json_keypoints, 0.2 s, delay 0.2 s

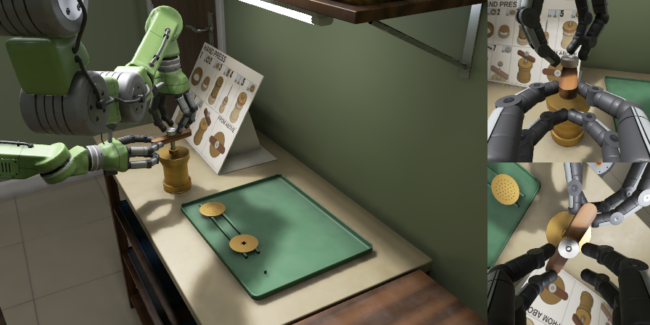R 508 45 175, 0 -1 -100, -31 95 -1, 30, tips 19 -23 146, 18 23 147, -18 23 147, -18 -23 146. L 438 50 131, 96 -19 -20, -19 -98 0, 16, tips 18 15 146, 18 -17 146, -18 -6 142, -18 5 142. Base. Camera -255 -856 683, 66 58 -47, 65 -76 -3
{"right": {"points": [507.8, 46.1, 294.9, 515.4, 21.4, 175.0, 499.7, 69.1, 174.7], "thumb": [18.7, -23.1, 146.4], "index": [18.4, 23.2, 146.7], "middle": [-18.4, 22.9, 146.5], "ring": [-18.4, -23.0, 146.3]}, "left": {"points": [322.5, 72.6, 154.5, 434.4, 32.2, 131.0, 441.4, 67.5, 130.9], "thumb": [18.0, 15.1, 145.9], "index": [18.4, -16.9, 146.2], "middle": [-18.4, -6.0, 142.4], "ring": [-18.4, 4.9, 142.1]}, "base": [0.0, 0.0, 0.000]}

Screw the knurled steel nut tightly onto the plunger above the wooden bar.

{"right": {"points": [506.3, 45.4, 295.5, 512.9, 25.5, 175.5, 499.4, 65.6, 175.5], "thumb": [18.7, -18.1, 146.4], "index": [18.4, 18.1, 146.8], "middle": [-18.4, 17.9, 146.5], "ring": [-18.4, -19.0, 146.3]}, "left": {"points": [322.4, 72.6, 154.5, 435.9, 39.7, 131.1, 439.9, 60.0, 131.0], "thumb": [18.1, -2.3, 138.1], "index": [19.4, 8.7, 133.8], "middle": [-18.4, 7.1, 135.4], "ring": [-18.4, -8.2, 135.1]}, "base": [0.1, -0.1, 0.000]}
